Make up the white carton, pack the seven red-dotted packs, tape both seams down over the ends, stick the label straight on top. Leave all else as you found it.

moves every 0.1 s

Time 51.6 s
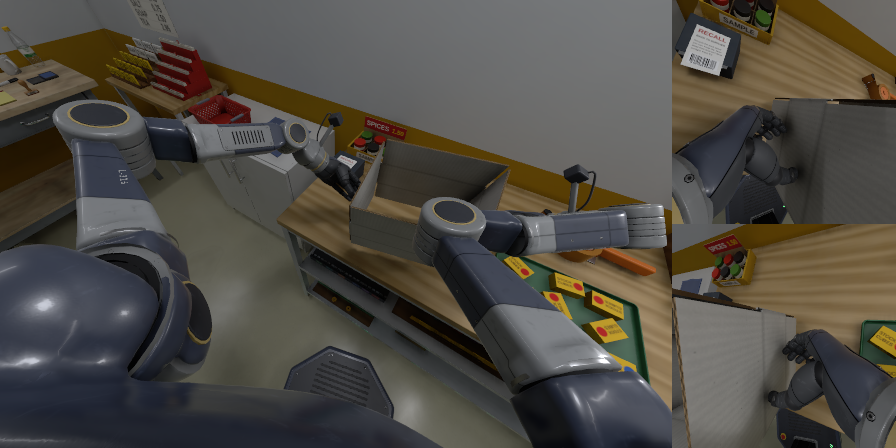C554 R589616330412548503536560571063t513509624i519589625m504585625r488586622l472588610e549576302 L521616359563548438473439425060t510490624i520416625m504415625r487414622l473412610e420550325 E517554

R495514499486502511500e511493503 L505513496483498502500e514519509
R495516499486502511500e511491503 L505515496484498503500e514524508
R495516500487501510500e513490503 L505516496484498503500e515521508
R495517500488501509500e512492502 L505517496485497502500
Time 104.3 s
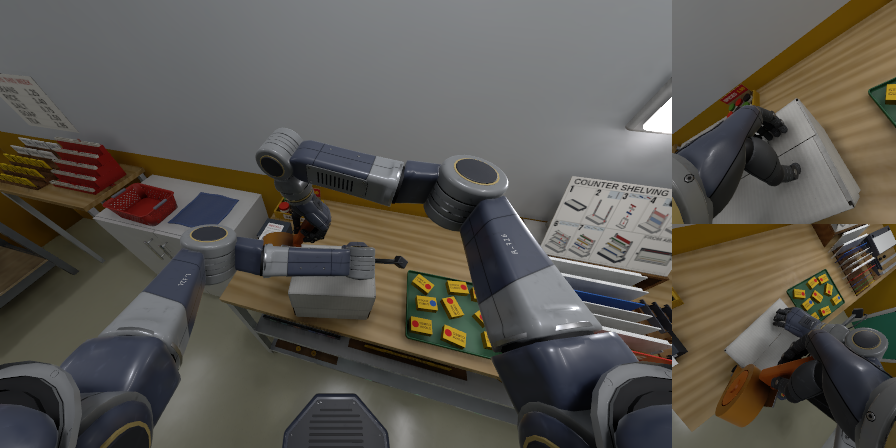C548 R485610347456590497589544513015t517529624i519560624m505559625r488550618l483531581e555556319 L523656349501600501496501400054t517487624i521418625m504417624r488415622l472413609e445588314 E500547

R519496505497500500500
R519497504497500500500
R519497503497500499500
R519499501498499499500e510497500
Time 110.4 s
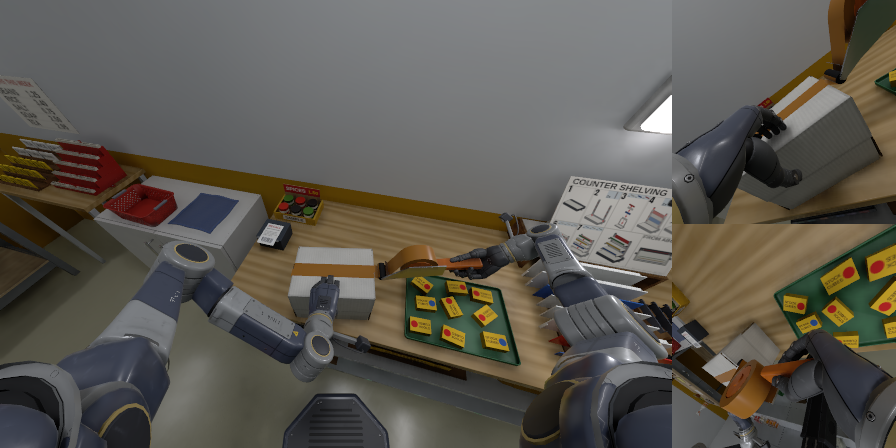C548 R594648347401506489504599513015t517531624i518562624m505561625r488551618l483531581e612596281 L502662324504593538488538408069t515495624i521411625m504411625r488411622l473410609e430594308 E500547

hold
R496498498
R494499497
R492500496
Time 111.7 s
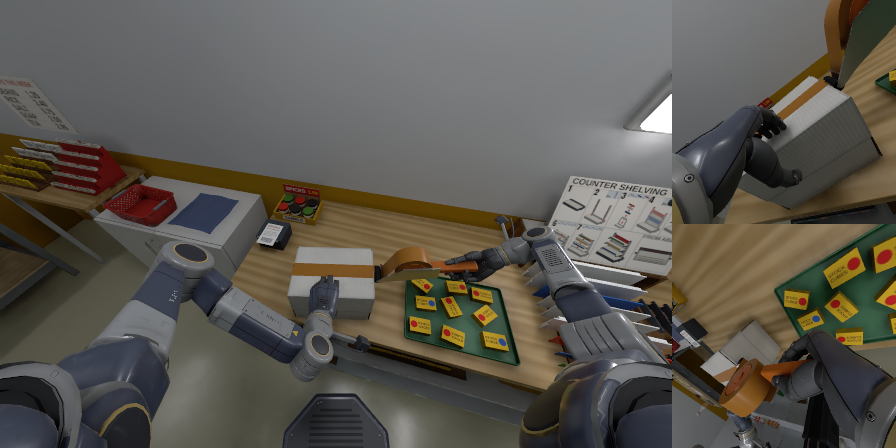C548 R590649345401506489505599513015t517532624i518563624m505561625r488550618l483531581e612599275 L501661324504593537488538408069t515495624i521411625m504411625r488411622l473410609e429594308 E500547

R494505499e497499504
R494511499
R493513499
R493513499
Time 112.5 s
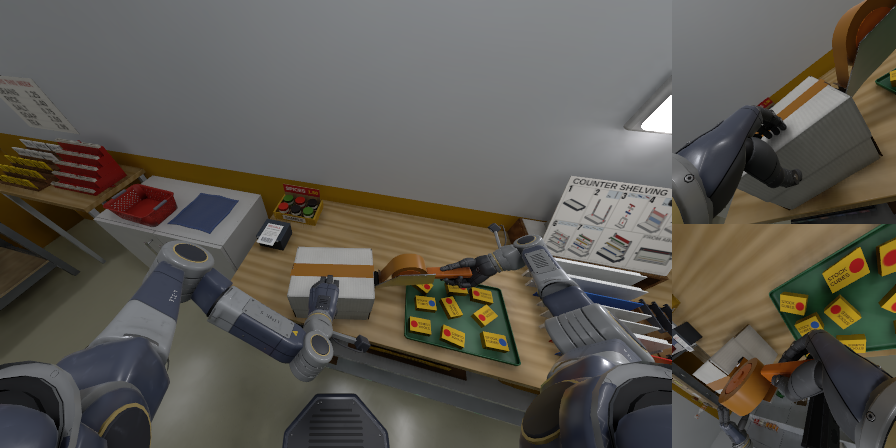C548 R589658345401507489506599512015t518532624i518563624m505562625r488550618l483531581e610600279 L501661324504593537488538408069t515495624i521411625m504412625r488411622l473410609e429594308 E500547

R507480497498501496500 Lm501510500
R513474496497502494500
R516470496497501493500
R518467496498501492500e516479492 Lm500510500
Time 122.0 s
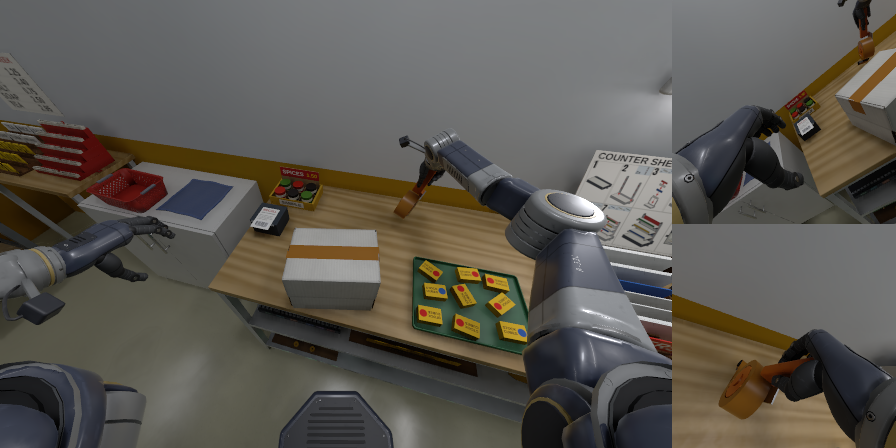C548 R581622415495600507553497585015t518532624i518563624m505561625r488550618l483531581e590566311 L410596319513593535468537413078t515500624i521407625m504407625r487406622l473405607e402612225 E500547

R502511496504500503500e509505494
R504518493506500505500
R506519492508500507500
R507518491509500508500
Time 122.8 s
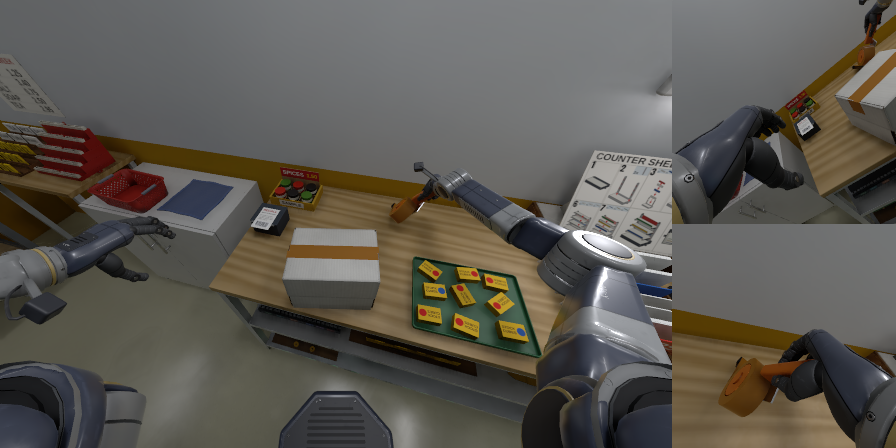C547 R584635412478593530554486583015t517532624i518562624m505561625r488550618l483531581e605578300 L410597320513593535468538413078t515500624i521407625m504407625r487406622l473405607e402613226 E500547

hold
Rl501500495
hold
Rl501501495
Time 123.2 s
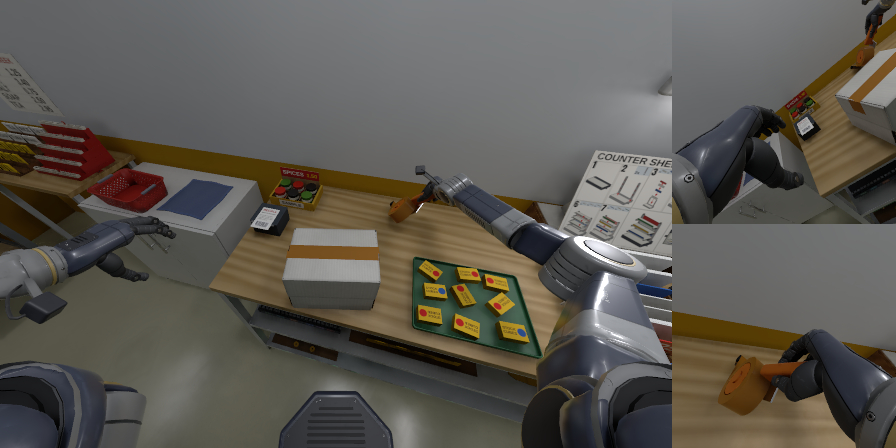C548 R584636411477592532554485583015t517532624i519562624m505561625r488550618l482531578e606580299 L410597320513593535468537413078t515500624i521407625m504407625r487406622l473405607e402612226 E500547

R501509496t498512498i502502501m499499500r499508504l495517524e498500502
R504522493497500500500t498513498i502500500m499498499l490530532e497506500
R505531491t499518496i502497500m499497499l492526524e496512500
R505531492498500499500t502517496m500493498r500501500
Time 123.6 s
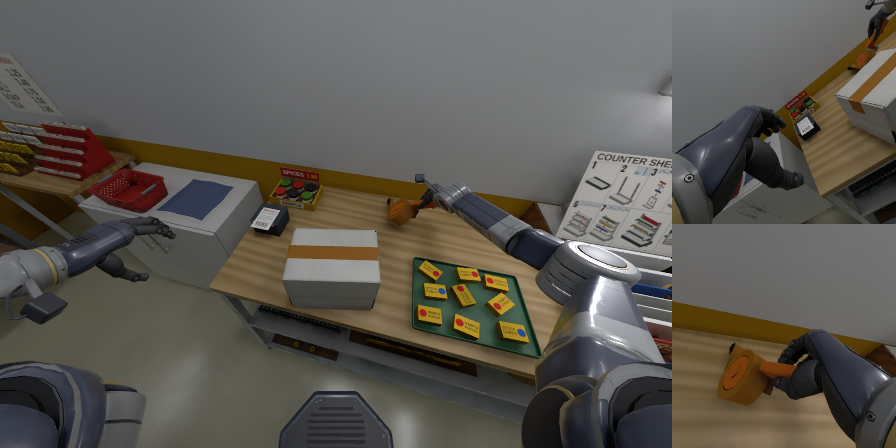C548 R586645409477593530554487583019t515532625i521565625m504566626r487557622l473557608e605583298 L410597320513593535468537413078t515500624i521407625m504407625r487406622l473405607e402613225 E500547

R505530492498500499500t503516496r501498499l499503501
R503531493497500499500i499493498
R503532494497500498500
R502531495e488510505
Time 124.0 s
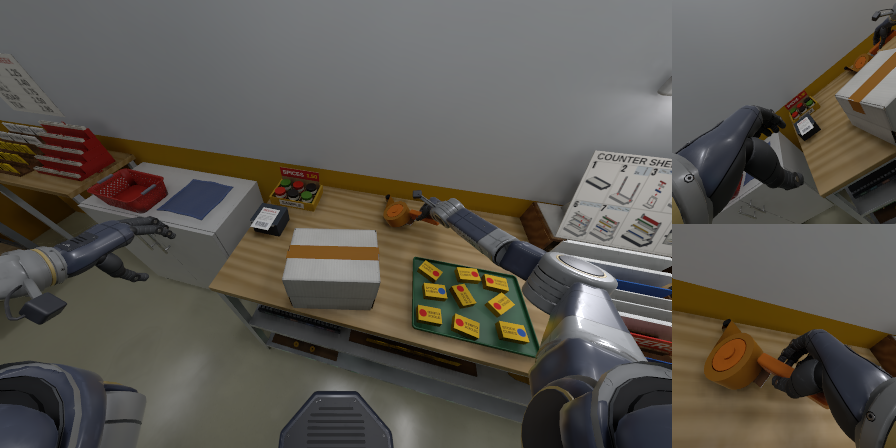C548 R588659407479594528554487583019t517532625i521568626m504565626r488559622l472560609e602589297 L410597320513593535468537413078t515500624i521407625m504407625r487406622l473405607e402613225 E500547

R502531496497500499500m500493498r501495498
R502530497497500499500
R501525496498500499500
R500517496499500499500i500492498m500497499
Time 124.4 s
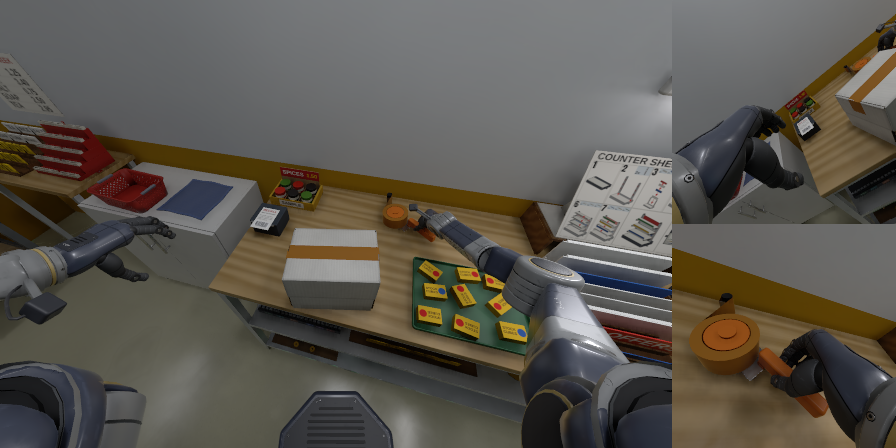C548 R589672405480595526554489583018t519533626i520568626m504562626r488555621l472560609e596594299 L410597320513593535468537413078t515500624i521407625m504407625r487406622l473405607e402612225 E500547

R500510497499500499500
hold
Rt497515496i500489498r500499499
hold
hold
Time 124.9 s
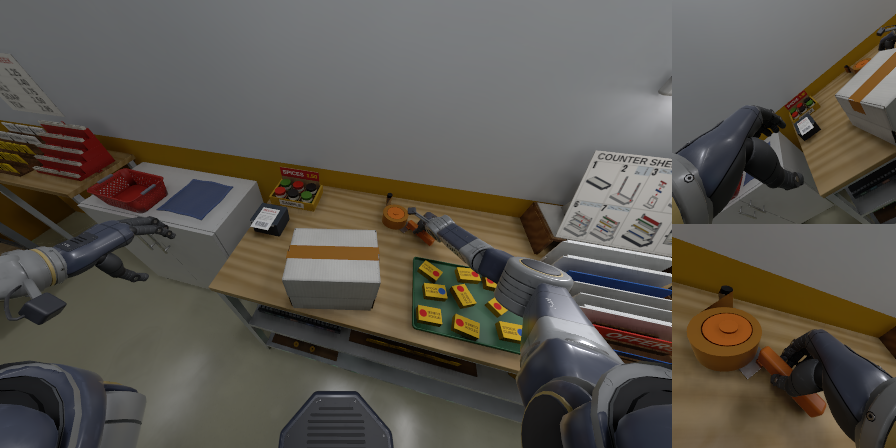C548 R589675405481595525554489583017t519534626i520569626m504563626r488555620l472560609e594595300 L410597320513593535468537413078t515500624i521407625m504407625r487406622l473405607e402612225 E500547

hold
Rt498511496i500492498m501498499
Rt499504499i500497500m500499500r500499500
Rt500499500i500501500m500501500r500501500l500501500
Rt500498500i500502500m500502500r500502500l500503500
Rt500497500i500503500m500504500r500504500l500504500
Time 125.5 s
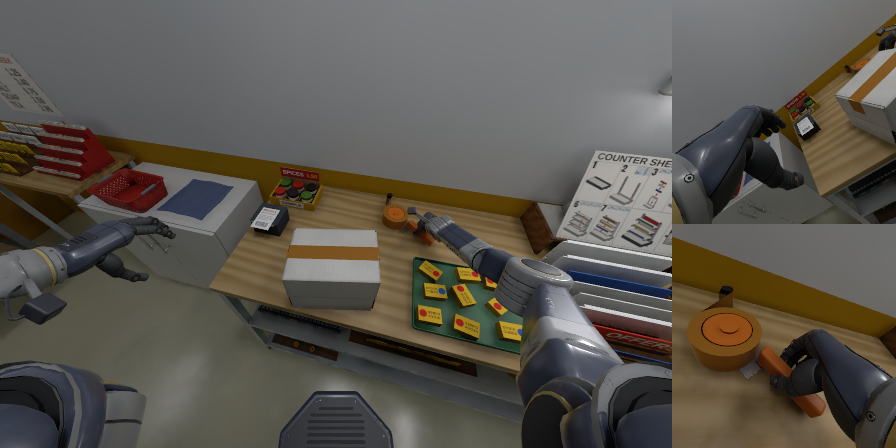C548 R589675405481595525554489583021t519531626i520571626m504564626r488556620l472561609e594595300 L410597320513593535468537413078t515500624i521407625m504407625r487406622l473405607e402612225 E500547

Rt500496500i500504500m500505500r500505500l500505500
Rt498487499i501510499m500510499r500511501l500511500
Rt497485499i501511499m500512499r500517501l500513500
Ri501506499m500508499r499515501l500512500
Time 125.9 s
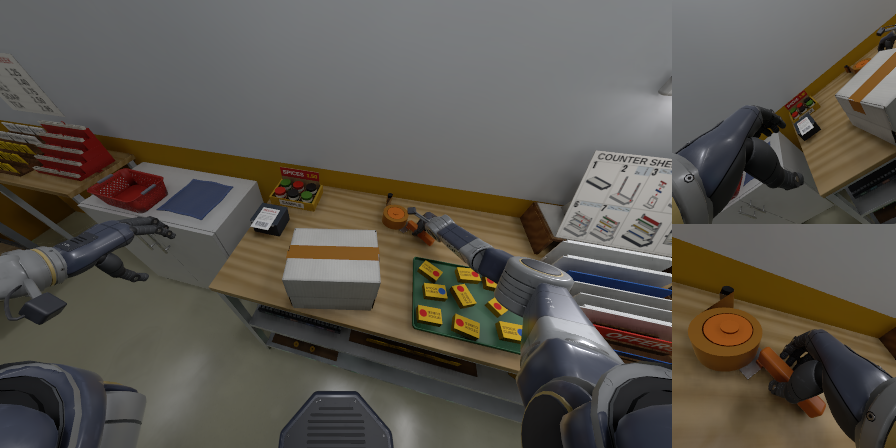C548 R589675405481595525554489583042t518520625i520580626m504574625r488569621l472573609e594595300 L410597320513593535468537413078t515500624i521407625m504407625r487406622l473405607e402612225 E500547

Rt498495499i501499500l500507500
Ri500495500r500504500
Rt499500500i500496500
Rr500501500
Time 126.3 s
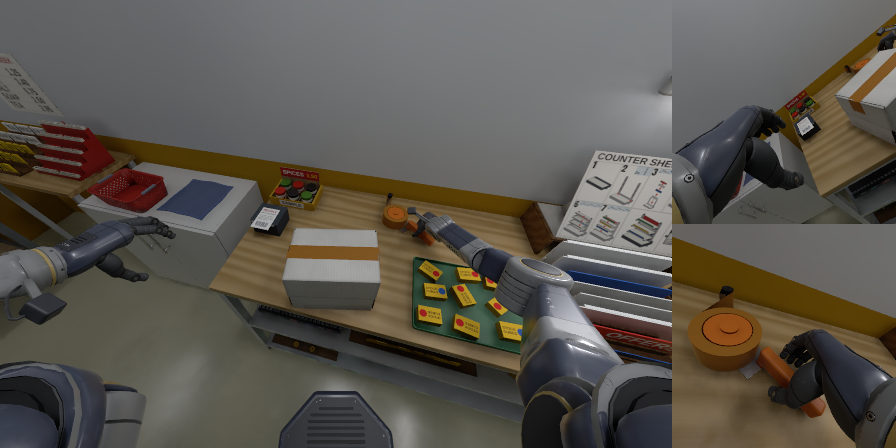C548 R589675405481595525554489583048t516515625i521578625m504578625r488578622l472580609e594595300 L410597320513593535468537413078t515500624i521407625m504407625r487406622l473405607e402612225 E500547

hold
hold
R500496499
R500489499
R500474498
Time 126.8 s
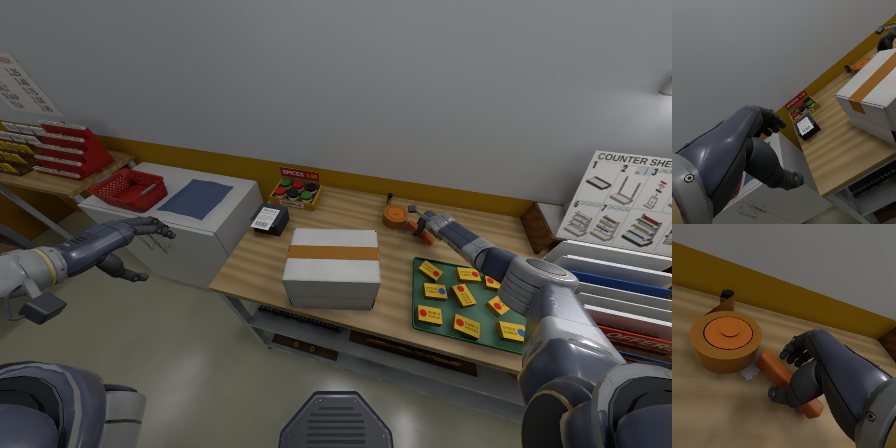C548 R589672405481595525554489583047t516515625i521578625m504578625r487578622l472580609e595594299 L410597320513593535468537413078t515500624i521407625m504407625r487406622l473405607e402612225 E500547

R501461498e521481495
R501464498e517481497
R500476498
R499488498
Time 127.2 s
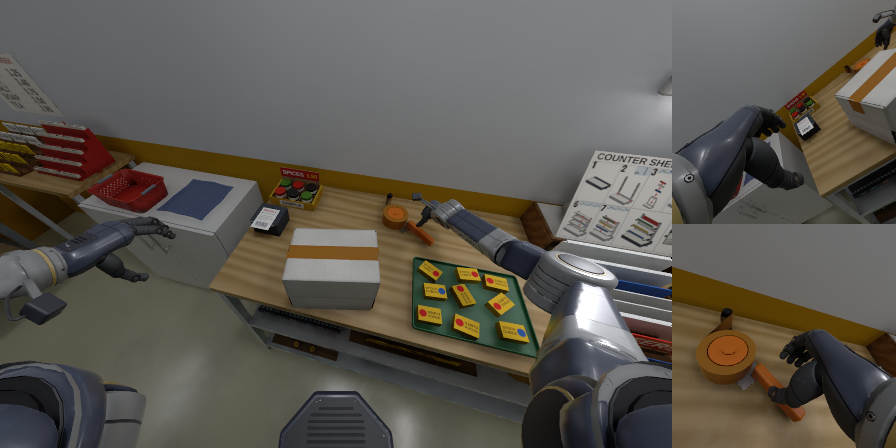C548 R589659405481595525554489583047t516515625i521578625m504578625r487578622l472580609e603588297 L410597320513593535468537413078t515500624i521407625m504407625r487406622l473405607e402613225 E500547

R499495499500499500500
hold
R501500499
hold
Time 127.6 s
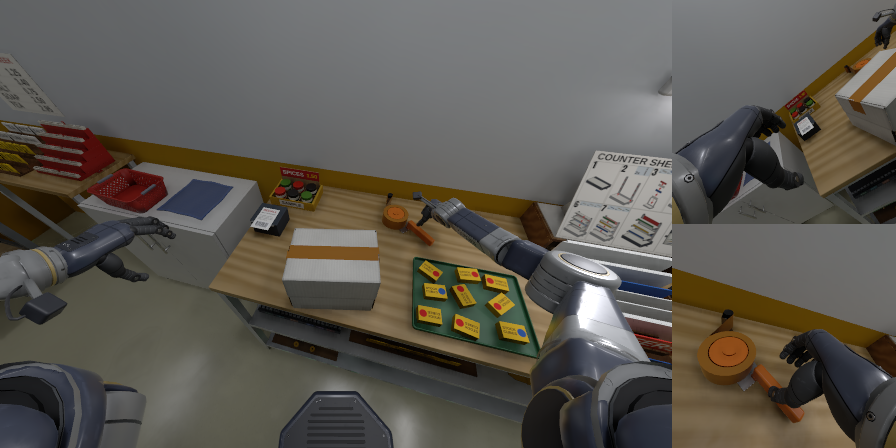C548 R589658405481595525554489584047t516515625i521578625m504578625r487578622l472580609e603587297 L410597320513593535468537413078t515500624i521407625m504407625r487406622l473405607e402613225 E500547

R500495499
R500472499 L500497498
R500447499e516474498 L500495499e499502507
R500436498e516467498 L501494499e499503510
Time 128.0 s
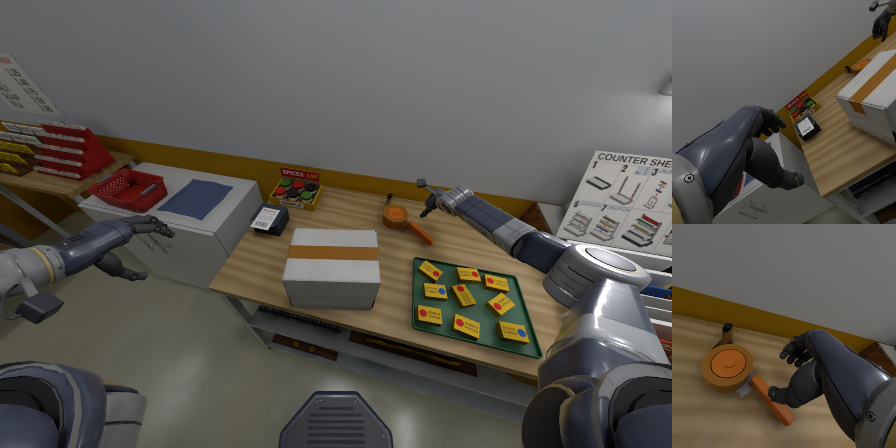C548 R589643405481595525554489584047t516515625i521578625m504578625r487578622l472580609e607582296 L410596320513593535468537413078t515500624i521407625m504407625r487406622l473405607e402613226 E500547

R500436498e513468499 L500494498e499502509
R500436498e509468499 L500494498e498501508
R499436499e506468500 L500495499e498501508
R499437499e503469501 L500494499e498500508
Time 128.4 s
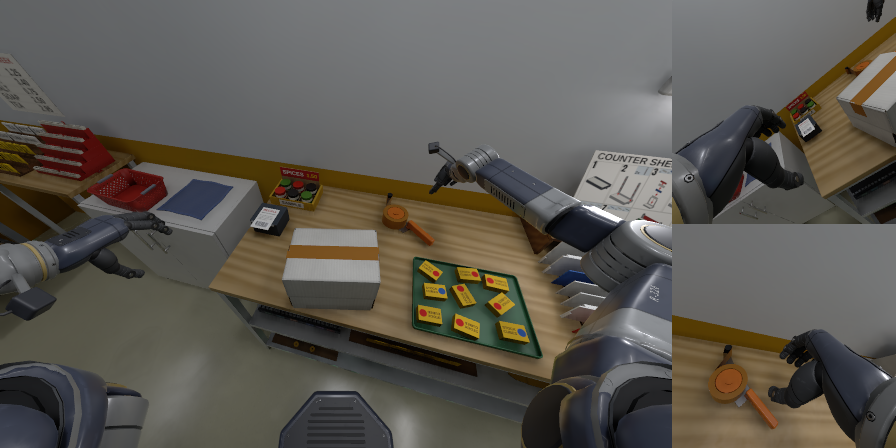C548 R589614405481595525554489584047t516515625i521578625m504578625r487578622l472580609e612567295 L410593320513593535468537413078t515500624i521407625m504407625r487406622l473405607e401613230 E500547

R499439499e500471501 L500494499e499500508
R500451498e499477502 L500496499e500501508
R500466498 L500497499e500502507
R500482499
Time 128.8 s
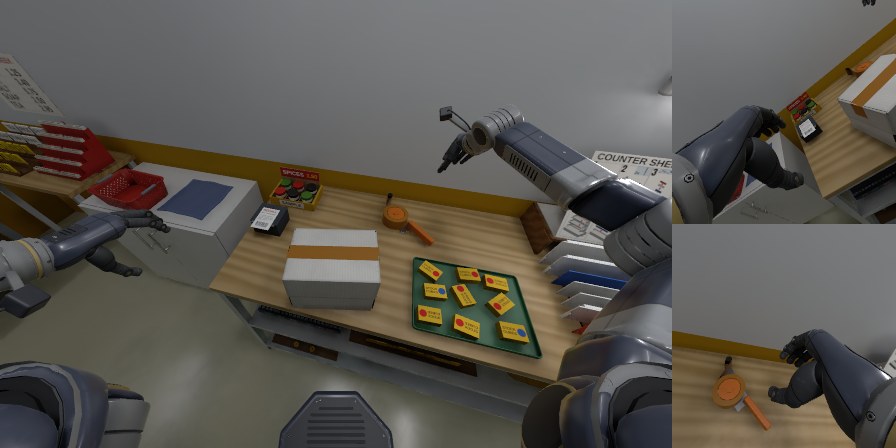C548 R589595405481595525554489584047t516515625i521578625m504578625r487578622l472580609e613557295 L410592320513593535468537413078t515500624i521407625m504407625r487406622l473405607e401614233 E500547

L501499499
hold
hold
hold
hold
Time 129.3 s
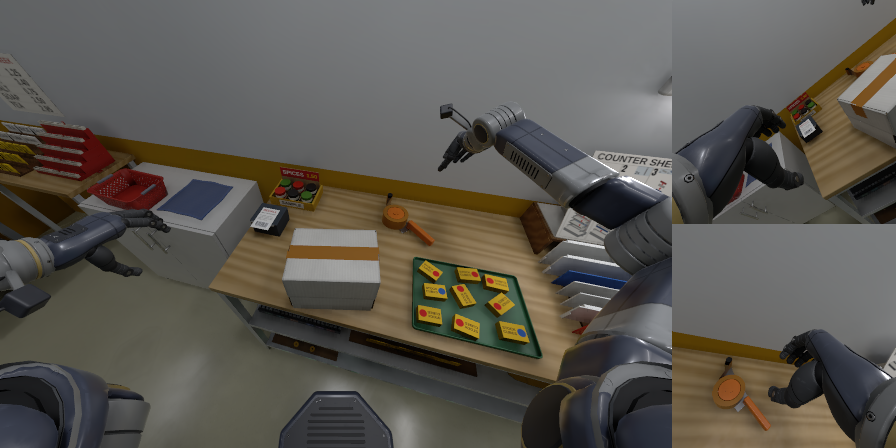C548 R589595405481595525553489584047t516515625i521578625m504578625r487578622l472580609e612556295 L410591320513593535468537413078t515500624i521407625m504407625r487406622l473405607e401614233 E500547

B497503498
B490513493
B481526486
B475534481
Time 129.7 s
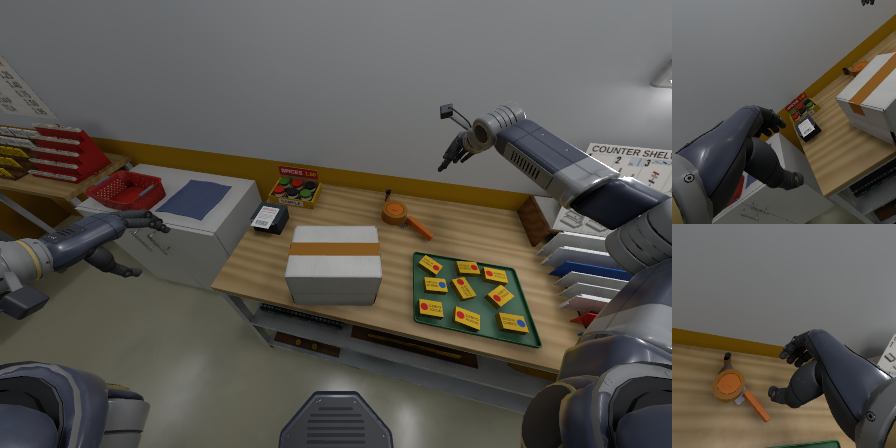C548 R588596404480595524554490584047t516515625i521578625m504578625r487578622l472580609e611556295 L410591319512593535468537413078t515500624i521407625m504407625r487406622l473405607e401614231 E500547

B474535481
R496496496 B479528485
B488516491
hold
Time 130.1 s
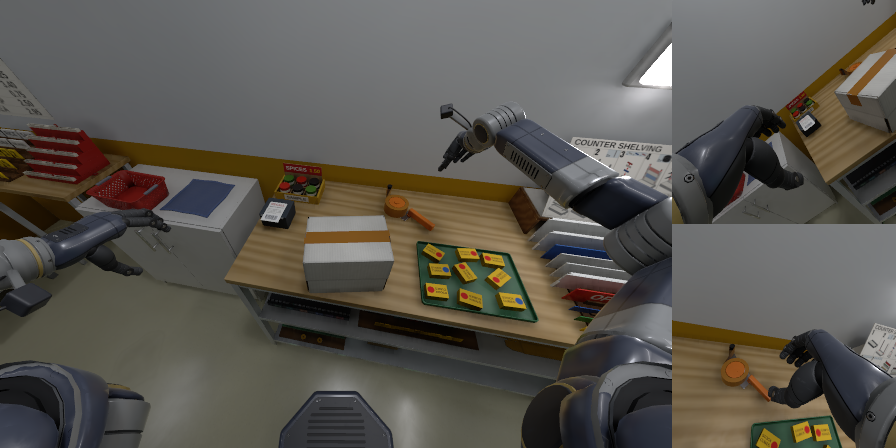C547 R590593406482595525553488584047t516515625i521578625m504578625r487578622l472580609e616556298 L411592321514592536469538413078t515500624i521407625m504407625r487406622l473405607e405614236 E500547

hold
hold
hold
hold
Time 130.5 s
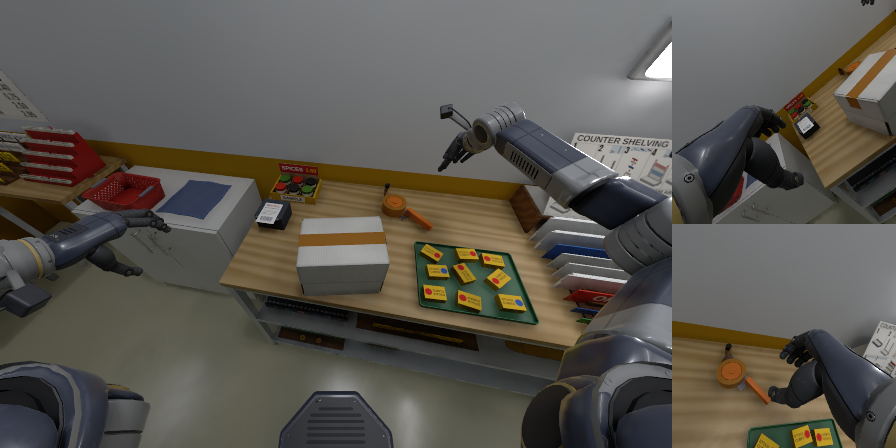C548 R588596404481595524554489584047t516515625i521578625m504578625r487578622l472580609e611556294 L410591319512593535468537413078t515500624i521407625m504407625r487406622l473405607e399614232 E500547

hold
hold
hold
hold
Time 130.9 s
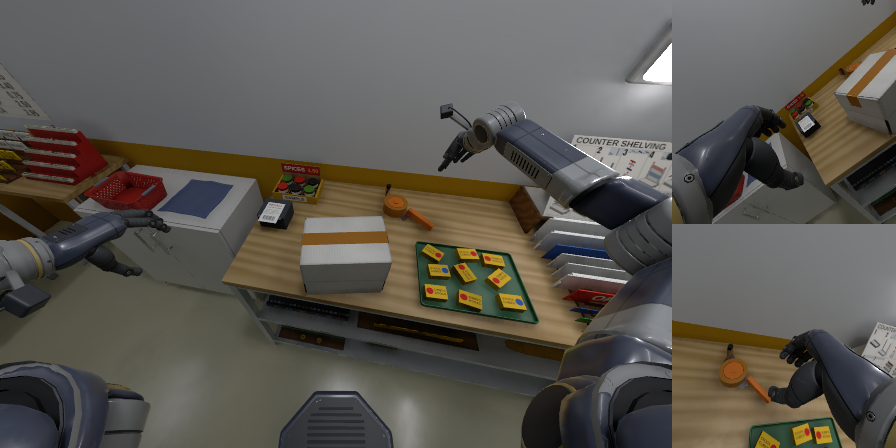C548 R589595405481595525554489584047t516515625i521578625m504578625r487578622l472580609e613556295 L410592320513593535468538413078t515500624i521407625m504407625r487406622l473405607e402614233 E500547

hold
R501500498 L501500498
R499503497e500506501 L499505497e500506500
R499509497e499512501 L499511497e499512501
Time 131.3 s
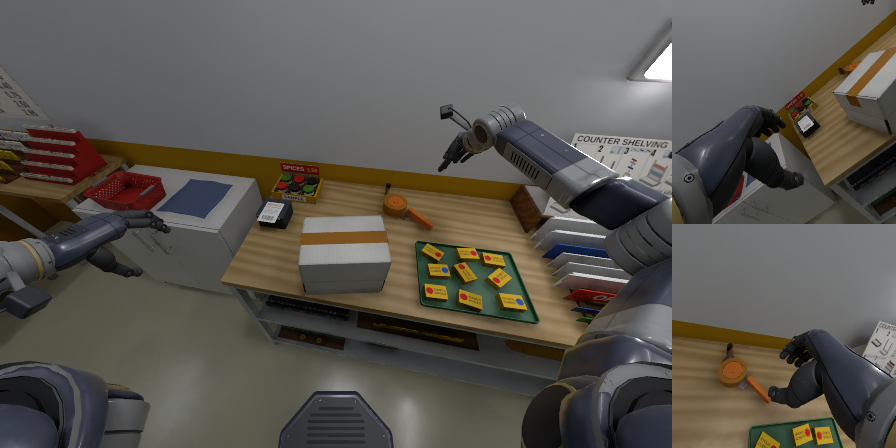C548 R589595405481595525553489584047t516515625i521578625m504578625r487578622l472580609e612555295 L410592320513593535468537413078t515500624i521407625m504407625r487406622l473405607e401613233 E500547

R500516499e499518501 L499517499e498517501
R500522500e499522501 L500521500e500521501
R500526499e499524501 L501525500e504524500
R500523499e499522501 L501523499e503522500
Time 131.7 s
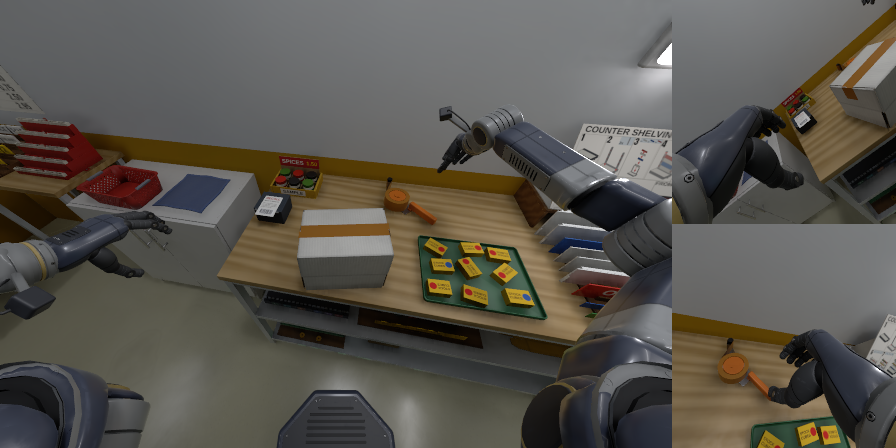C548 R589597404481595525554489584047t516515625i521578625m504578625r487578622l472580609e612556295 L410593320513593535468537413078t515500624i521407625m504407625r487406622l473405607e402614233 E500547

R501519498e499520501 L500519498e500520500
R500518498e499520501 L500519498e499520501
R500519498e499521501 L500520498e499520501
R500519499e499521501 L500520499e499520501
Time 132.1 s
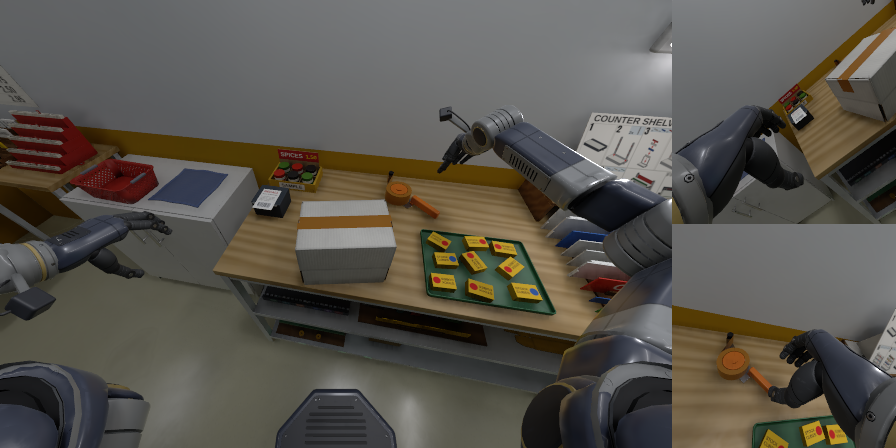C548 R589596405481595525553489584047t516515625i521578625m504578625r487578622l472580609e613556295 L410593320513593535468537413078t515500624i521407625m504407625r487406622l473405607e403614233 E500547

R500519499e499521501 L500519499e499520501
R500519499e499520501 L501519499e499520501
R500521499e499521501 L501521499e500521500
R501520499e499521501 L500520499e499520500
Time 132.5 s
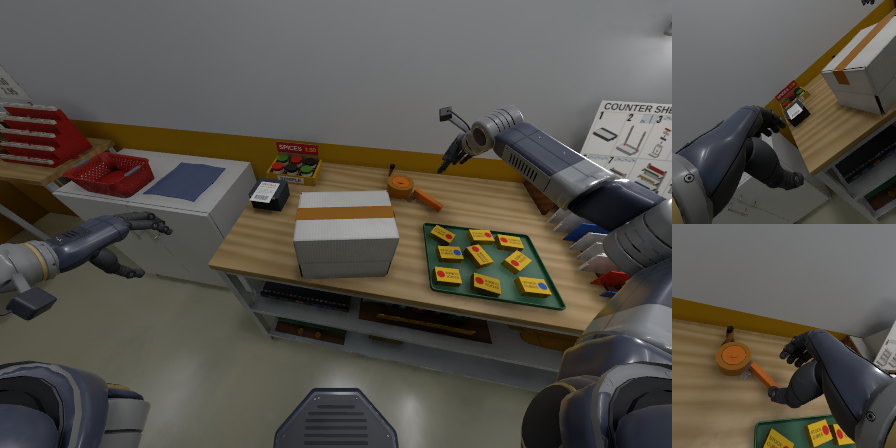C548 R589597405481595525554489584047t516515625i521578625m504578625r487578622l472580609e612556295 L410593320513593535468537413078t515500624i521407625m504407625r487406622l473405607e403614233 E500547

R500519499e499521501 L500519499e499520501
R500519499e499521501 L500519499e500520501
R500518498e499520501 L500519499e500519501
R500517498e499519501 L500518498e499518500
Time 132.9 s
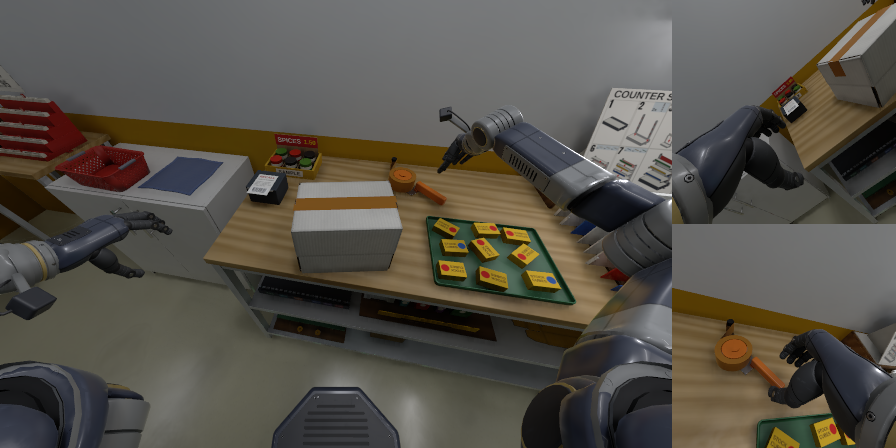C548 R589596404481595525553489584047t516515625i521578625m504578625r487578622l472580609e612556295 L410593320513593535468537413078t515500624i521407625m504407625r487406622l473405607e403614233 E500547

R500514499e499517501 L500515498e496516501
R500509499e499513501 L500509499e494511502
R500503499
R500500499 L500500499
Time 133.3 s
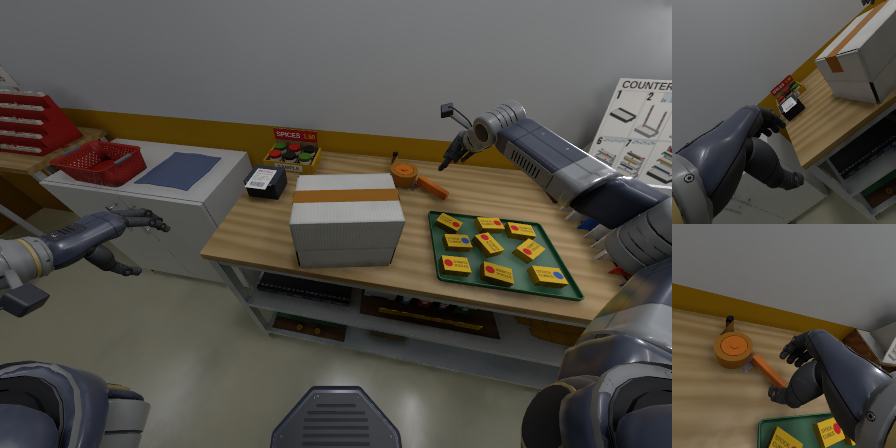C548 R589594405481595525554489584047t516515625i521578625m504578625r487578622l472580609e612556295 L410591320513593535468537413078t515500624i521407625m504407625r487406622l473405607e401614233 E500547

hold
hold
hold
R512508489509493503500 L513514511504506496500t500494500i500504500m500504500r500504500l500509502e521521516
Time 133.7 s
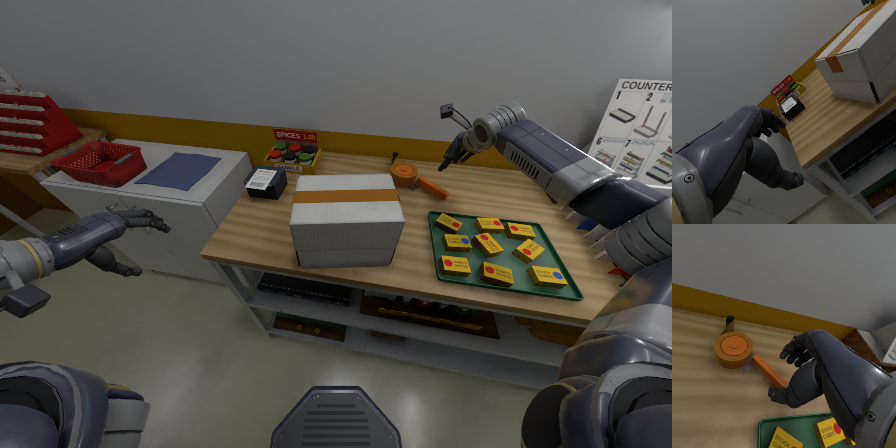C548 R589595404480594526552487585047t516515625i521578625m504578625r487578622l472580609e613556295 L411592320514592536467538414078t515500624i521407625m504407625r487407622l473406607e401614233 E500547

R522516479518487507500 L527528522507511491500t500486500i500512500m500512500r500512500l500511502e542537528
R524517474521485508500 L534531524508512490500t500487500i500512500m500512500l500509501e545533521
R517514474522485508500 L533527521508511492500t500495500i500506500m500507500r500506500
R505510476520487507500 L527522515508508494500t500489500i500505500r500505500l500503500
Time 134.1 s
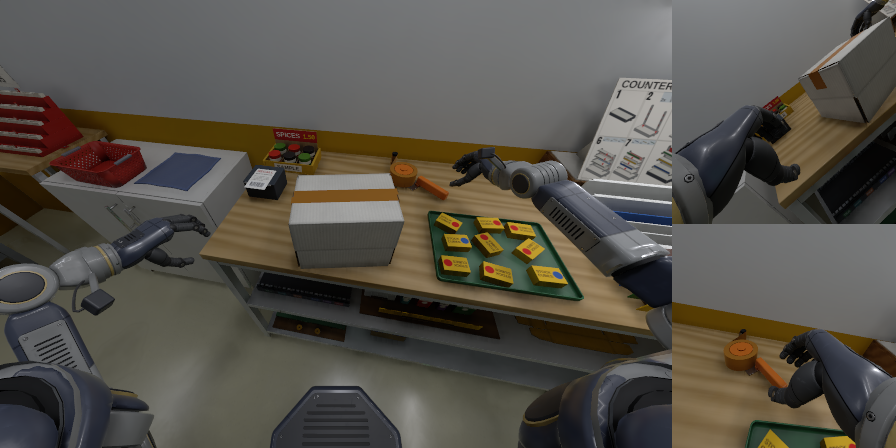C548 R596602394462579547536465587047t516515625i521578625m504578625r487578622l472580609e624574273 L425605331533584542459553426054t515487624i521419625m504418625r488418622l473417609e418627242 E500547

R493507479517489505500 L521517509507505495500t500498500m500503500r500503500l500503500
R486505480516489504500 L520514507506503495500t500490499i500507500m500504500r500503500
R479505478517488504500 L522512505507502496500t500502500i500501500m500501500
R471504475519487504500 L525510503507501496500m500501500
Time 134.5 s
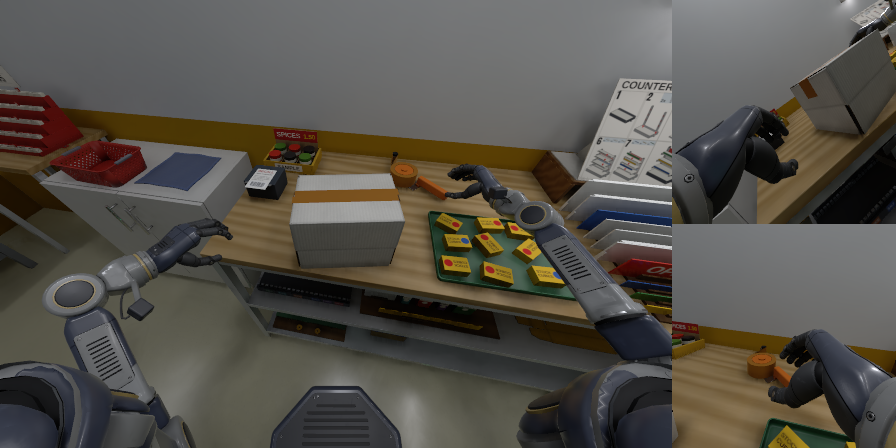C548 R589603386447562558524445580047t516515625i521578625m504578625r487578622l472580609e622594260 L436611335541577549460563434044t515481624i521423625m504421625r488421622l473420609e433633242 E500547

R464503472520487504500 L527508503507499495500
R458503469519488503500 L528507505508498494500
R453502467518488502500e447546483 L528506507507498493500
R450502468517489501500e450535484 L528503509507498491500
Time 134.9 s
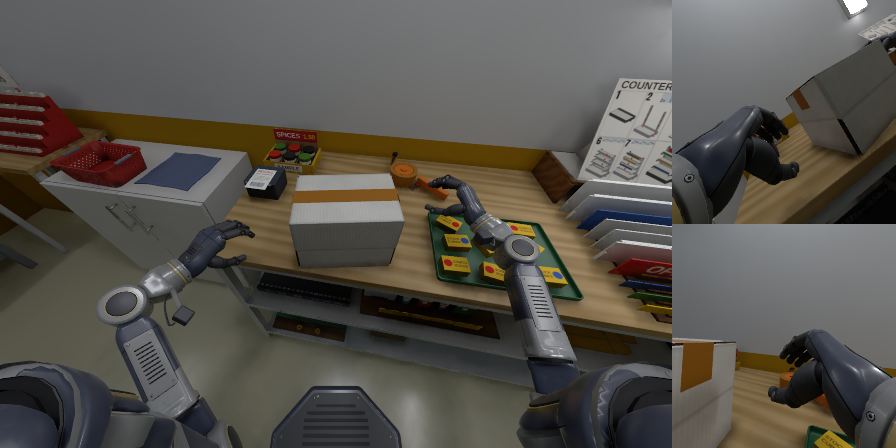C548 R570604372434542563514425565047t516515625i521578625m504578625r487578622l472580609e599622251 L449613338547567558469574440047t515484624i521422625m504422625r488421622l473420609e452635241 E500547

R456504472514491501500e456526487 L528500515506498488500
R465506476511492500500e464517489 L528498523505498484500
R477509482508494498500 L528495533505500479500
R487510488505496498500 L528493539505501477500
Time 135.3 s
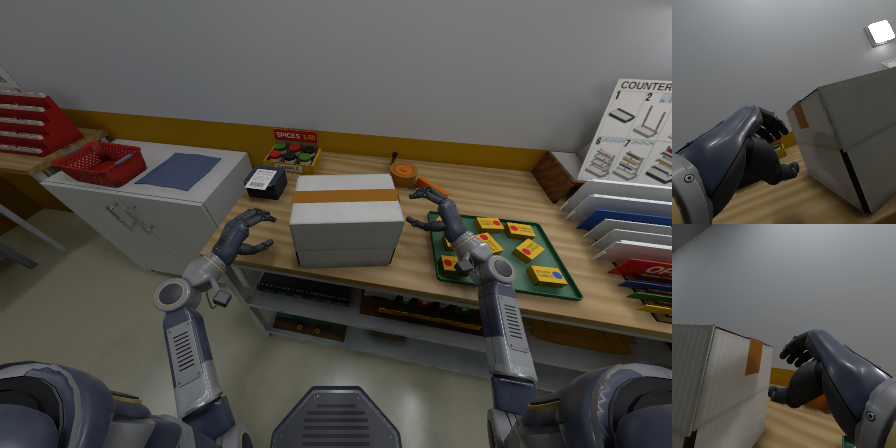C548 R556606363429532562508416553047t516515625i521578625m504578625r487578622l472580609e582631246 L463611351562547563491584446047t515484624i521422625m504422625r488421622l473420609e458635240 E500547

R493510492502498498500 L522494534503501480500
R496507494501499499500 L515496525502500484500
R498503496501499499500 L507498513501500491500
R500501498
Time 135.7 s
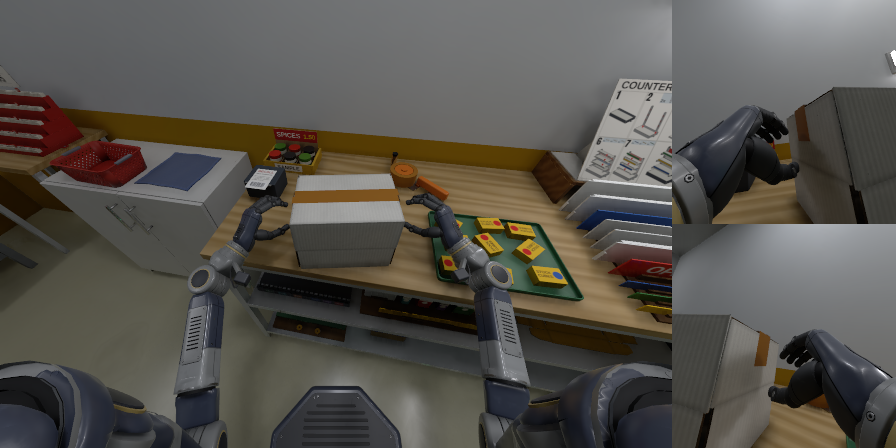C548 R555609361428532562506415552047t516515625i521578625m504578625r487578622l472580609e578632244 L469609360570533563507585448047t515484624i521422625m504422625r488421622l473420609e445635242 E500547

hold
hold
R487500502 L511499500501499500500
R477500505500499500500 L520499501500498500500
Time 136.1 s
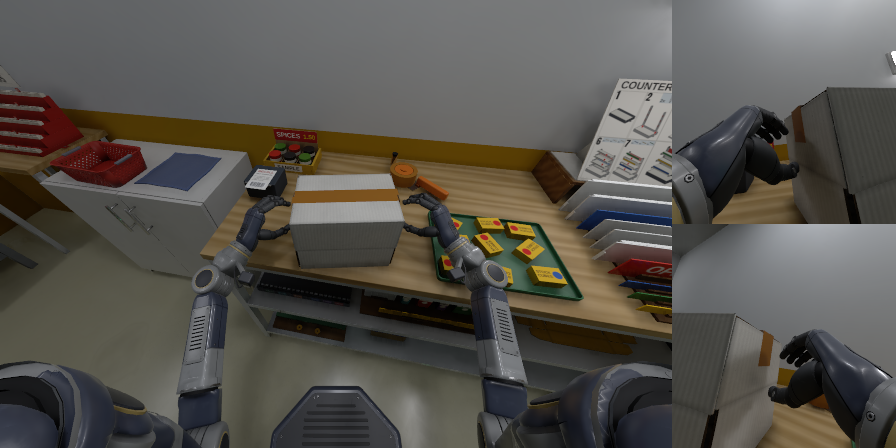C548 R551609362428532561506415552047t516515625i521578625m504578625r487578622l472580609e578632245 L472609360569533564508585449047t515484624i521422625m504422625r488421622l473420609e446635242 E500547

R481499503 L517499501
R491499500 L509499500
hold
R496499498500499500500 L503500498
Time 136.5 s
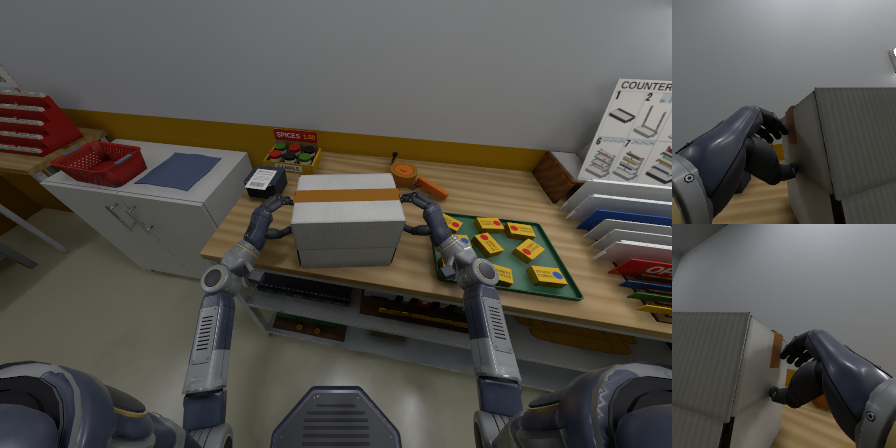C548 R549609363428533561506415552047t514516625i520578625m504578625r487578622l472580609e577633246 L475609361568533565508585448047t514484624i520422625m504422625r488421622l473420609e448635242 E500547

Ri501500500
Li501501500
Rt501501499 Lt502501501
Rt502501499i502500500 Lt503501501
R496498499499499500500 L503498499499501499500
R496493499492497501500t502500500e521494503 L503493499492503498500e482499504
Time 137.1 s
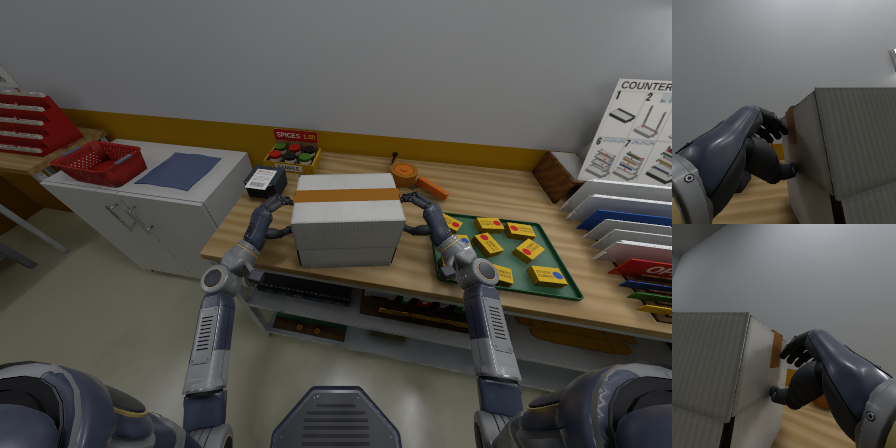C548 R549609363428533561506415553047t514516624i521578625m504578625r487578622l472580609e577632246 L475609361568533565509585447047t513484625i521423625m504422625r488421622l473420609e447635242 E500547

R497487499484496502500 L503487499484505497500t504501500
R496484499480495502500t502500501 L503484500481505497500t504500500
R496483500479495502500 L502483500480504496500t504500500e458490520
R495484500479496503500i502499501 L502484500479504495500t505500500
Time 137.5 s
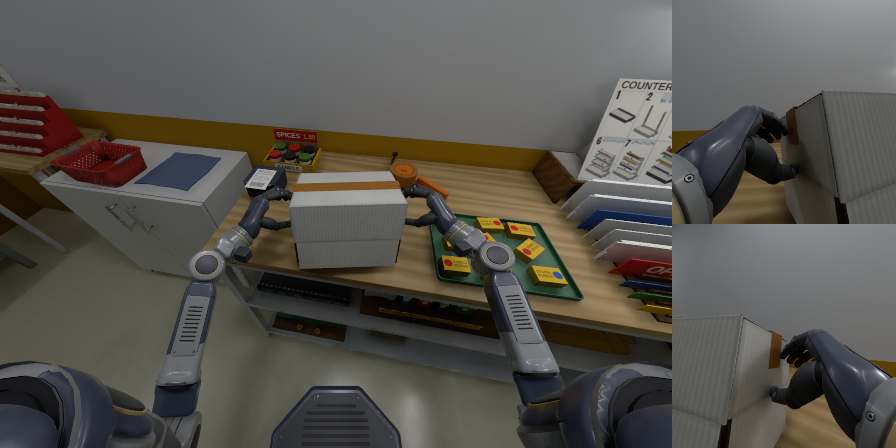C548 R549603363424545546505433574047t514516624i521578625m504578625r487578622l472580609e597623249 L475603361574545550509567427048t514485625i521423625m504422625r488421622l473420609e431632247 E500547

R495486499478496504500 L502485501478505495500
R495489499477496504500t503500500 L502489501478504495500t505499500
R494494499477497504500e532459520 L502494501478503495500
R494499499478497504500e524464519 L502498501477503494500t505498500i501498501
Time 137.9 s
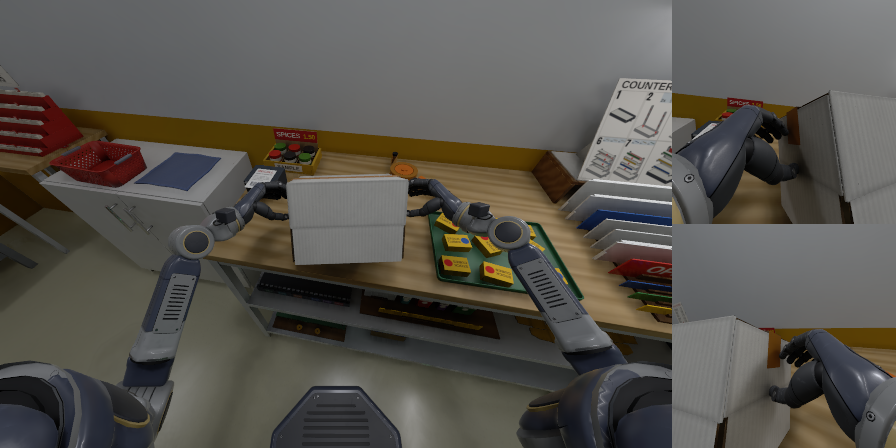C548 R549599363419553526505462592046t515516624i522578626m504578625r487578622l472580609e615606256 L474599361579553530508539408048t514485624i521423625m504422625r488421622l473420609e417625259 E500547

R494501499478497504500 L502500501477503494500
R494503499477497505500t502499500 L503502501477503494500t506498500
R494503499477498505500i501499499 L503503500477502494500i502499500
R494504498477499505500 L503504500478501494500e488482520
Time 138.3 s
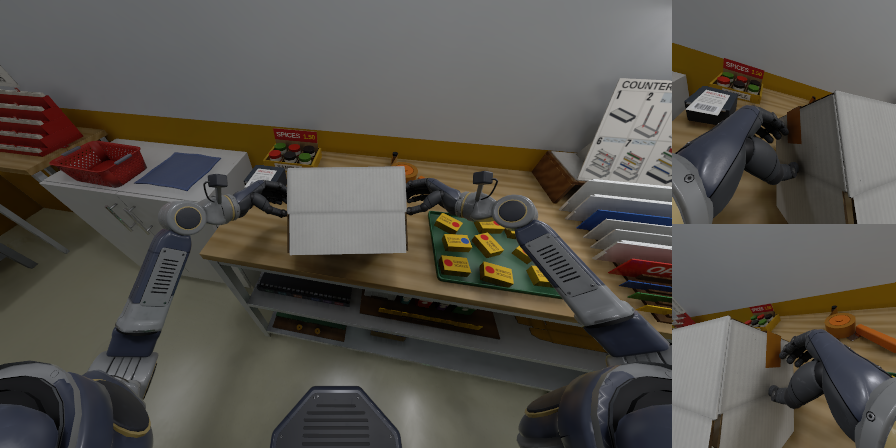C548 R548600363415552506504495600047t515516624i521578626m504578625r487578622l472580609e621594263 L474600362584553509507505400047t514484624i521422626m504422625r488421622l473420609e410617268 E500547

R494505498477499505500 L503505500478501494500t506499500
R494506498477499505500i500499500e502481519 L503506500477501494500
R494506498478500505500t502499501e500484518 L503506500477500494500
R493507497478501505500e498486518 L503506499477499494500i500500499
